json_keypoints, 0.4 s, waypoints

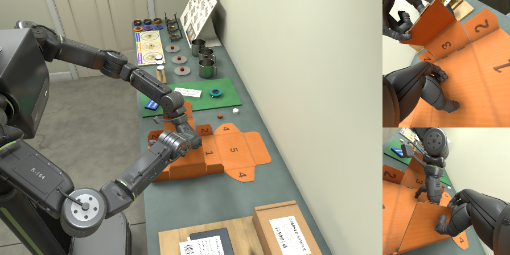R 561 -61 115, 12 17 -98, 55 81 20, 13, tips 19 24 87, 14 61 92, 5 36 62, -8 33 55, -18 33 50. L 556 25 14, 0 -1 -100, -46 89 -1, 56, tips 12 -3 104, 17 -72 105, 4 -71 105, -10 -74 102, -23 -74 92. Base. Camera 493 -759 889, 8 72 -69, 99 -13 -2
{"right": {"points": [547.4, -80.7, 232.3, 552.5, -74.0, 111.5, 570.4, -47.5, 118.1], "thumb": [18.7, 23.6, 87.0], "index": [13.7, 61.2, 91.6], "middle": [5.0, 36.3, 62.2], "ring": [-8.4, 33.2, 55.2], "little": [-18.0, 33.0, 50.4]}, "left": {"points": [555.9, 25.8, 134.2, 538.7, 58.5, 13.8, 574.1, -9.3, 14.6], "thumb": [12.2, -2.6, 103.9], "index": [17.0, -71.8, 105.1], "middle": [4.2, -71.5, 104.6], "ring": [-10.4, -74.0, 102.2], "little": [-23.0, -73.9, 92.0]}, "base": [0.0, 0.0, 0.000]}

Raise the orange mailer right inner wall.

{"right": {"points": [551.8, -141.3, 277.5, 555.5, -136.1, 156.1, 576.2, -105.4, 164.0], "thumb": [13.3, 17.9, 90.6], "index": [13.2, 61.3, 91.6], "middle": [5.8, 36.3, 62.4], "ring": [-8.4, 33.8, 55.3], "little": [-18.1, 32.7, 50.0]}, "left": {"points": [555.3, 25.8, 120.8, 537.9, 58.2, 0.7, 572.3, -7.6, 0.9], "thumb": [12.3, -5.8, 104.9], "index": [17.2, -73.0, 105.4], "middle": [3.5, -72.4, 105.3], "little": [-23.4, -75.8, 91.1]}, "base": [-0.1, -0.1, 0.000]}
